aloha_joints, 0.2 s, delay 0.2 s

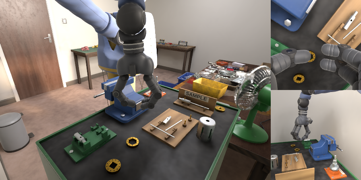R joints -15 119 9 103 -69 26 82, 640 -668 107, 8 5 -100, 84 54 10, 17, tips 0 -21 159, 15 19 160, -15 19 160. Torso joints 636. Base. Camera 919 -1001 369, -60 68 -42, 75 67 1
[-0.268, 2.080, 0.161, 1.793, -1.211, 0.448, 1.435, 0.11, 0.000, -0.021, 0.159, 0.015, 0.019, 0.160, -0.015, 0.019, 0.160, 0.636, 0.000, 0.000, 0.000]

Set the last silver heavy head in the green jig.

[-0.431, 2.125, 0.345, 1.880, -1.151, 0.353, 2.115, 0.11, 0.000, -0.021, 0.159, 0.015, 0.018, 0.160, -0.015, 0.018, 0.160, 0.636, 0.000, 0.000, 0.000]
